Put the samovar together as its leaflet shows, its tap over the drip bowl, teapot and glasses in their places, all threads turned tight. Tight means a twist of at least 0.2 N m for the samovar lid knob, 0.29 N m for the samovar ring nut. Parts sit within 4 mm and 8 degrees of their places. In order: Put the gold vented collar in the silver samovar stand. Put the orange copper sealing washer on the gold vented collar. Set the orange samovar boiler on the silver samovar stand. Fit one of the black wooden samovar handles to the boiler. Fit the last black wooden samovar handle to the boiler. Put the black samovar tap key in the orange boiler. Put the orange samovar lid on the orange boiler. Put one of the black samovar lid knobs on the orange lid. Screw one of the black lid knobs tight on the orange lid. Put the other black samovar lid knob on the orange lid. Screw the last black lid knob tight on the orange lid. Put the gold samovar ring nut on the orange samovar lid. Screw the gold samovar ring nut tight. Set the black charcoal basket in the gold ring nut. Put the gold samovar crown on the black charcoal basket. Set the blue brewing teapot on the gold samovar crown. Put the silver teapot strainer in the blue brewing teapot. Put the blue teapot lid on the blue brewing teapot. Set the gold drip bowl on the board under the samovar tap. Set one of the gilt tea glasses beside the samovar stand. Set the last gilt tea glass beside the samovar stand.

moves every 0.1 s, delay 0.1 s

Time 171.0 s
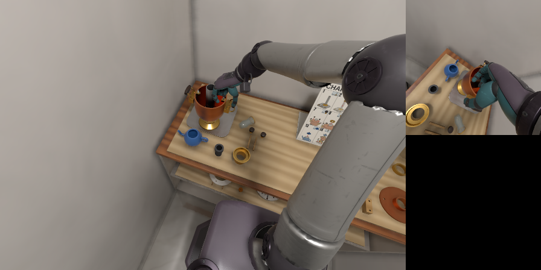C559 R528639371509600496407510535031t515513625i515573625m506543574r490540566l479539559e564538293

R567515457503505500500t500502500
R568515459503505500500t500502500e516491473
R568516460503505500500r500501500
R568518460503506500500
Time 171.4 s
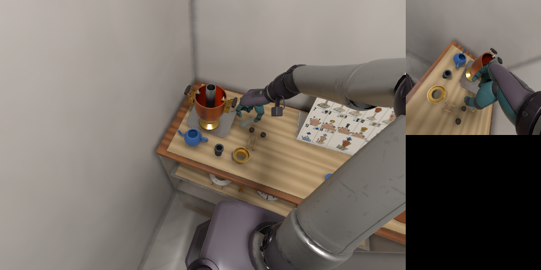C559 R551645357508600499409507541029t515516625i515577626m506544574r490540566l478539560e572534282

R567520461503506500500
R566522461503506500500
R565525460503505500500
R564526460503505500500
